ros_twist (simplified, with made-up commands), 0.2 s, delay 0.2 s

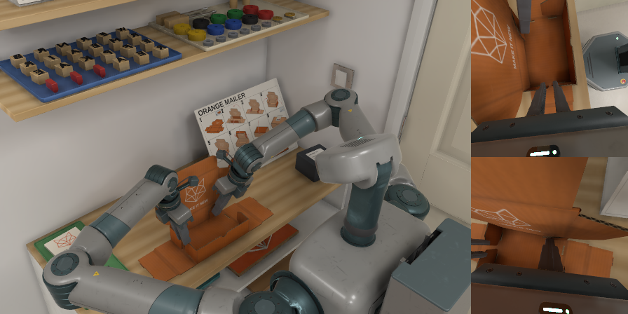R 608 -117 41, 35 19 -92, 4 -98 -19, 0. L 569 52 61, 1 -23 -97, -100 3 -2, 19. Base. Camera -249 641 1055, 59 -57 -57, -69 -72 2

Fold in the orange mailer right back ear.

right_twist: {linear: {x: -0.121, y: -0.115, z: 0.095}, angular: {x: -0.22, y: 0.40, z: -0.07}}
right_gripper: {position: 0.000}
left_twist: {linear: {x: 0.000, y: 0.000, z: 0.000}, angular: {x: 0.00, y: 0.00, z: 0.00}}
left_gripper: {position: 0.023}
cmd_vel: {linear: {x: 0.000, y: 0.000}, angular: {z: 0.00}}
